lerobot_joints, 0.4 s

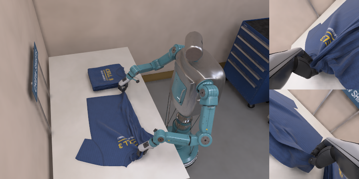R joints 22 33 -21 108 22 -76 27, 503 -265 883, 0 0 -100, 100 2 0, 0, tips 15 38 124, 21 53 126, 3 52 124. L joints 16 40 -21 99 25 -59 26, 500 327 824, 1 0 -100, -100 -1 -1, 3, tips 10 -39 124, 19 -52 126, 5 -63 130. Torso joints 351. Base. Camera 824 1093 2258, -21 -68 -70, -96 26 4
{"right_j1.pos": 21.6, "right_j2.pos": 33.0, "right_j3.pos": -20.9, "right_j4.pos": 108.2, "right_j5.pos": 21.6, "right_j6.pos": -75.9, "right_j7.pos": 26.8, "right_grip.pos": 0, "right_thumb_x.pos": 15.4, "right_thumb_y.pos": 37.9, "right_thumb_z.pos": 123.9, "right_index_x.pos": 20.8, "right_index_y.pos": 52.8, "right_index_z.pos": 125.7, "right_middle_x.pos": 3.4, "right_middle_y.pos": 51.8, "right_middle_z.pos": 123.8, "left_j1.pos": 16.4, "left_j2.pos": 39.5, "left_j3.pos": -20.7, "left_j4.pos": 98.6, "left_j5.pos": 25.2, "left_j6.pos": -59.5, "left_j7.pos": 25.7, "left_grip.pos": 4, "left_thumb_x.pos": 10.4, "left_thumb_y.pos": -39.0, "left_thumb_z.pos": 123.7, "left_index_x.pos": 19.2, "left_index_y.pos": -51.7, "left_index_z.pos": 125.9, "left_middle_x.pos": 4.6, "left_middle_y.pos": -63.1, "left_middle_z.pos": 130.1, "t1.pos": 351.0, "forward.pos": 0.0, "left.pos": 0.0, "turn_left.pos": 0.0}

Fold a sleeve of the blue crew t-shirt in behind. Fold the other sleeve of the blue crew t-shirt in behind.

{"right_j1.pos": 21.4, "right_j2.pos": 33.1, "right_j3.pos": -20.8, "right_j4.pos": 108.7, "right_j5.pos": 21.5, "right_j6.pos": -76.0, "right_j7.pos": 27.0, "right_grip.pos": 0, "right_thumb_x.pos": 19.1, "right_thumb_y.pos": 68.0, "right_thumb_z.pos": 109.6, "right_index_x.pos": 19.2, "right_index_y.pos": 31.7, "right_index_z.pos": 115.6, "right_middle_x.pos": 4.8, "right_middle_y.pos": 44.6, "right_middle_z.pos": 119.9, "left_j1.pos": 14.5, "left_j2.pos": 40.3, "left_j3.pos": -20.1, "left_j4.pos": 100.7, "left_j5.pos": 25.2, "left_j6.pos": -60.7, "left_j7.pos": 26.9, "left_grip.pos": 0, "left_thumb_x.pos": 17.7, "left_thumb_y.pos": -63.3, "left_thumb_z.pos": 113.4, "left_index_x.pos": 19.3, "left_index_y.pos": -32.3, "left_index_z.pos": 117.1, "left_middle_x.pos": 5.1, "left_middle_y.pos": -42.4, "left_middle_z.pos": 120.3, "t1.pos": 351.1, "forward.pos": -0.1, "left.pos": 0.0, "turn_left.pos": 0.0}
